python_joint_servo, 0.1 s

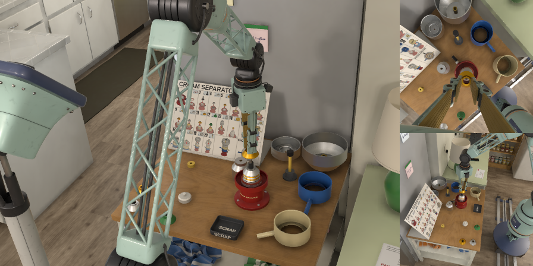R joints 30 26 107 0 47 49, 637 -346 988, 0 0 -100, -98 -19 0, 28. Torso joints 24. Base. Camera -825 -172 1992, 84 0 -54, -6 -100 -8
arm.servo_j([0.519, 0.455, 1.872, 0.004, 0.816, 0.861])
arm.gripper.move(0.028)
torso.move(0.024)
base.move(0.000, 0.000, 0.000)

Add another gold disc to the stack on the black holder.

arm.servo_j([0.521, 0.473, 1.884, 0.004, 0.786, 0.859])
arm.gripper.move(0.023)
